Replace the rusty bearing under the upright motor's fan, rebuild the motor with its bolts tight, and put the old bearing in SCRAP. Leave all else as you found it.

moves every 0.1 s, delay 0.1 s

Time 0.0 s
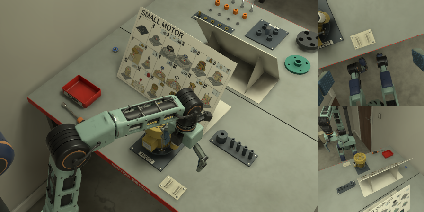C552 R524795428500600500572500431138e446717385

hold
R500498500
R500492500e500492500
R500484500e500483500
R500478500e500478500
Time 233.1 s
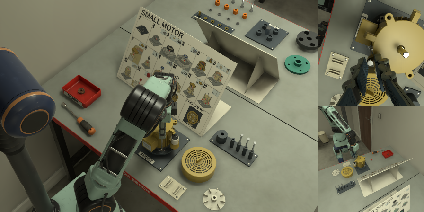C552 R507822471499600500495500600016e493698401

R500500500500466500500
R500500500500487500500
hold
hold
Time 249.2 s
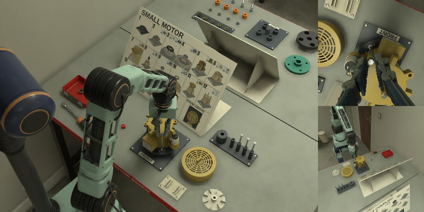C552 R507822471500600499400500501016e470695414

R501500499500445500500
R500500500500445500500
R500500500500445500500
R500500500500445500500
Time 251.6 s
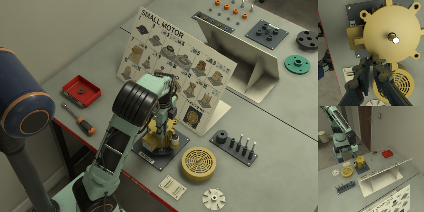C552 R507822471499600500554500584009e488697404

hold
R501500501500525500500
R501500501500549500500
R501500501500559500500
R501500500500560499500
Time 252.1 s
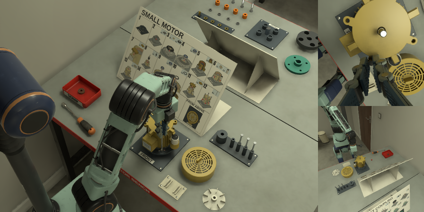C552 R507822471499600500586501551009e486697405

R500500500500560499500
R500500500500560500500
R500500500500559500500
R500500500500560500500
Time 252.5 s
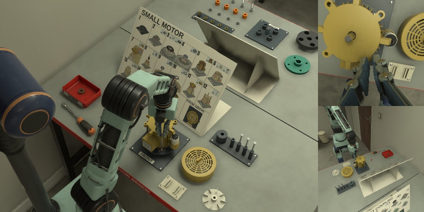C552 R507823471499600500594501466009e481696407

R500500500500560500500
R500500501500559499500
R499500501500560500500
R499500501500558500500
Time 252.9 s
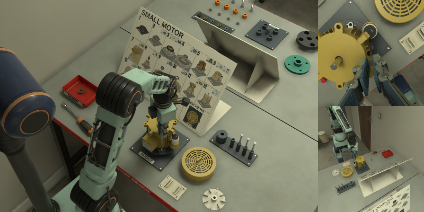C552 R507823471500600500533500406009e478695410

R499500501500559500500
R499500501500559500500
R499500501501560500500
R499499502501559499500e495499502
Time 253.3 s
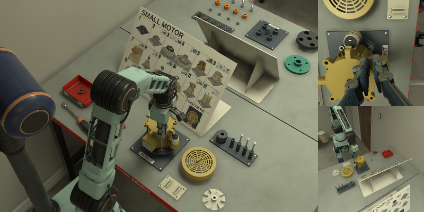C552 R507823470500600500448499414009e474695411

R499500502500560499500
R500500502500554500500
R500499502501534500500
R500499502500512500500
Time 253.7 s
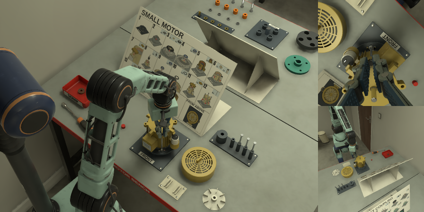C552 R507823470500600500402500482009e471695413

hold
R500499502501500500500
hold
hold
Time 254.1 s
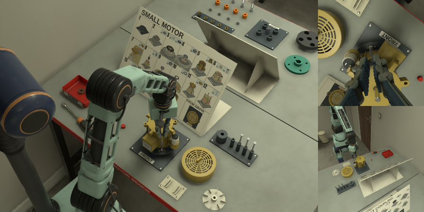C552 R507823470500600500401500485009e471695413

R500499502500499500511
hold
hold
hold
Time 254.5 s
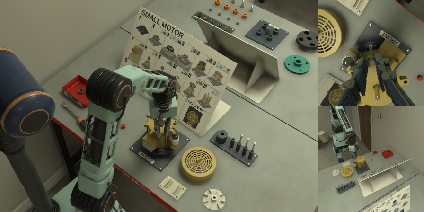C552 R507822471500600499401500484020e471695413

R500500500
R500494500
R500487500
R500481500
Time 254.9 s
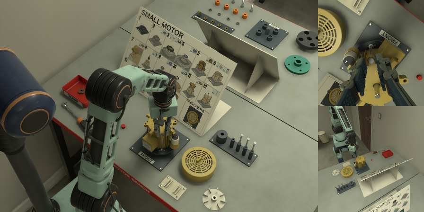C552 R507821471500600500401500484020e471695412

R504477500500499500500
R523478502500494500500
R545483504500489500500
R559491504500487501500
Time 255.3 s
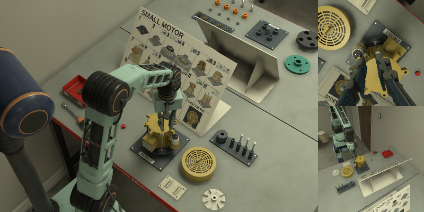C552 R514811471501600500402501478020e470693409

R563497504500486500500
R566499505500486500500
R565500505500487500500
R564501505500488499500
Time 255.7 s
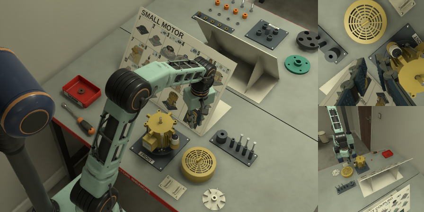C552 R545810474499600500410499456020e487702418

R564501505500487499500
R563504505500486499500
R563510505501486499500
R557523505501484499500
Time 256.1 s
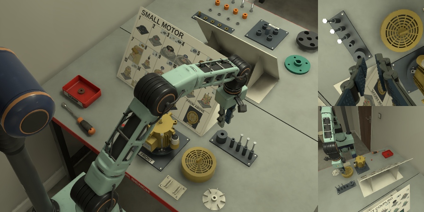C552 R572812475499600499421499439020e505716425

R547535504501484499500
R529539503500486499500
R513535502501490498500
R503521502501495498500
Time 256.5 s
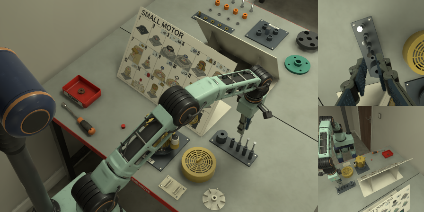C552 R586825476499600499434498425020e516729428

R500507501
hold
hold
R500504500
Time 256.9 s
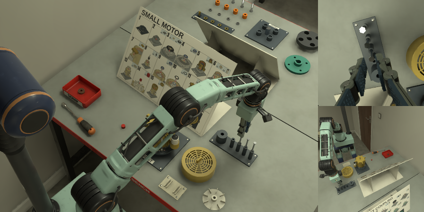C552 R586829477500600499436500423020e517731428

R500509500
R499511500
R499510500
hold
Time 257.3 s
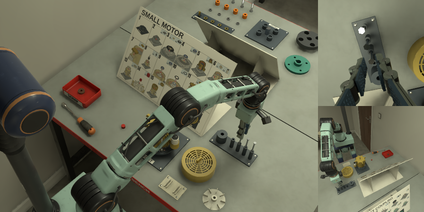C552 R586832477500600500436500423020e518732429

R500502500
hold
R500500500500500500480
hold
hold
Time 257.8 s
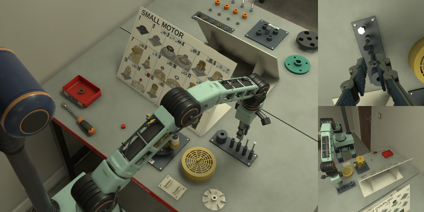C552 R586833477500600500436500423019e518733429

hold
hold
hold
hold
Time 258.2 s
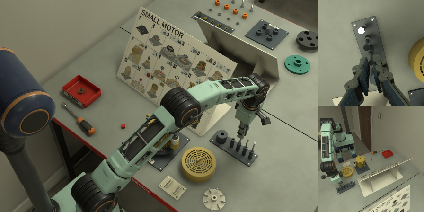C552 R586833477500600500436500423009e518733429

hold
R500487500e500495495
R500473500
R500463499
R499461500
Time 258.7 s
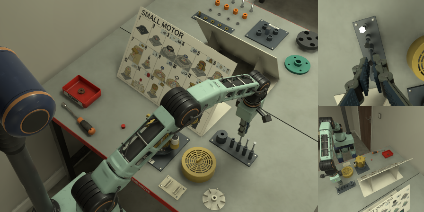C552 R586828477501600500436500423009e517730427

R500451500500503500500
R497443501500506500500
R489438503500508501500
R478439506499510501500
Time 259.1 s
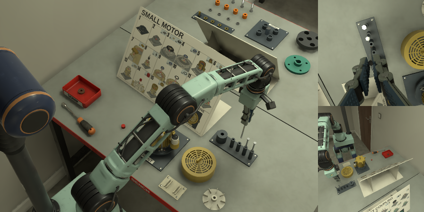C552 R586807477501600500433501426009e514724425

R462453511499511500500
R448466515500511500500
R438481518500510500500
R437492518499509501500
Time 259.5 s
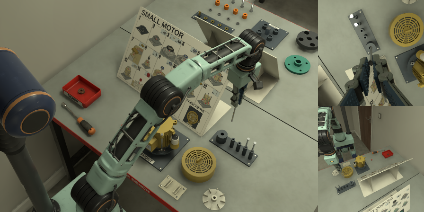C552 R570786481501600500422501438009e502713424

R435499519500508501500
R436500518500508501500
R434500518500508501500
R434500518500508501500
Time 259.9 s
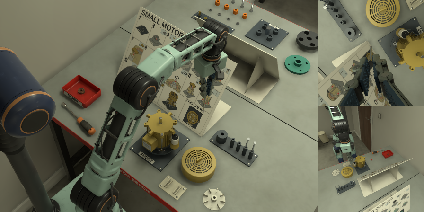C552 R539784490501600500414501450009e482701421

R436501518500508501500
R438502518500508501500
R448506515500507501500
R462509511500506501500
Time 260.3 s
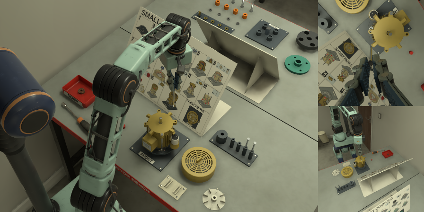C552 R514784497501600500409501459009e473698420

R480506506
R493502502
hold
R501500499500500500500
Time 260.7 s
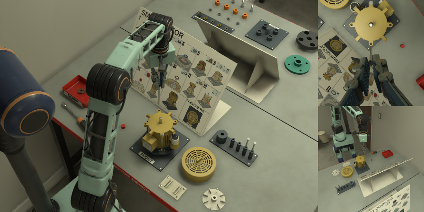C552 R504787500500600500407500464009e470698420

R501501500
R501508500
R501516499
R501518499
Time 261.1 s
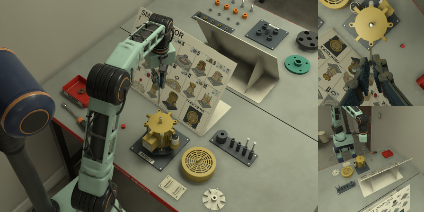C552 R504788500500600500407500464009e470698420

R501517500
R501514500
R500510500
R500506500
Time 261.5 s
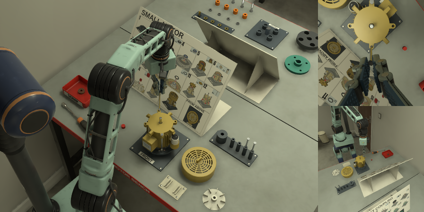C552 R504795500500600500407500464009e471699422

R500502500
hold
hold
R500503500500476500500
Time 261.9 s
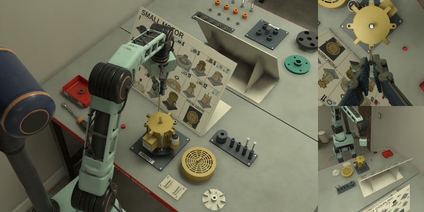C552 R504797500500600500407500464009e471699422

R500507500500452500500e510502498
R500510500500442500500e513502498
R500509500500443500500
R500508500500443500500
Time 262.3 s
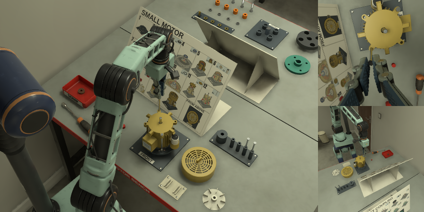C552 R504800500500600500449500414009e474700422

R500509500500441500500
R501509500500442500500
R500509500500443500500
R500509500500442500500
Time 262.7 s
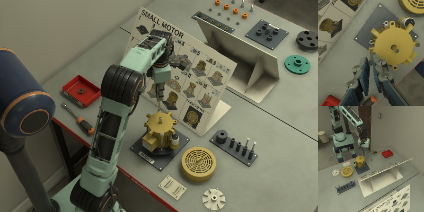C552 R504804500500600500532500405009e479700421

R500509500499441500500
R500509500499442500500
R500509500500441500500e516505498
R500509500500441500500
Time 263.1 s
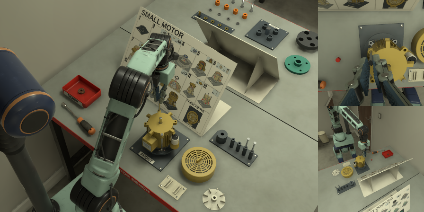C552 R504808500500600499593500464009e484702421

R500509500500442500500
R500509500500442500500
R500508500500443500500
R500509500500443500500
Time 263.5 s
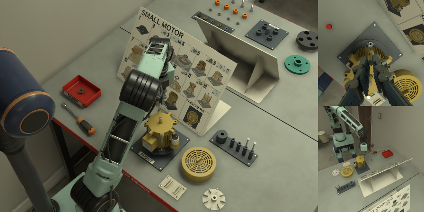C552 R504812500500600500588500548009e490704420

R500509500500441500500
R500509500499441500500
R500509500500442500500e522512498
R500509500500443500500
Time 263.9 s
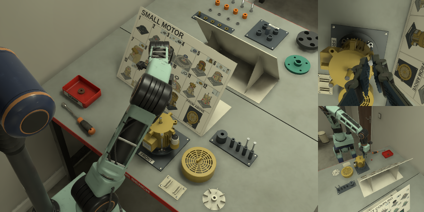C552 R504815500500600499520501598009e497708420

R500509500500442501500
R500509500500443501500
R500509500500446500500
R500508500500466500500
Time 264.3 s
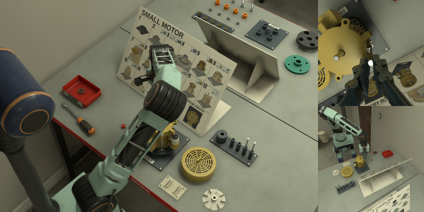C552 R504820500499600500439500579009e507713419

R500506500500487500500
R500506500
R500505500
R500503501
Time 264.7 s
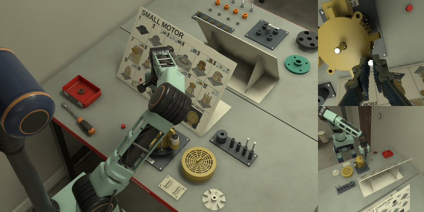C552 R504822500499600499424500565009e510716419

hold
hold
R500502501500524500500
R500502501500547500500
R500502501501556499500
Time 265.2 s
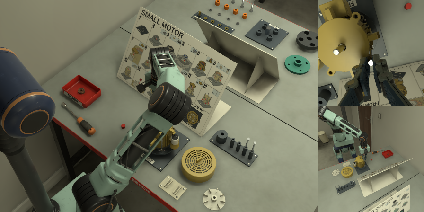C552 R504822500499600499433500574009e509716419

R500502501501558499500
R500502501500558500500
R500502501500557500500e486494506
R500502501500556500500
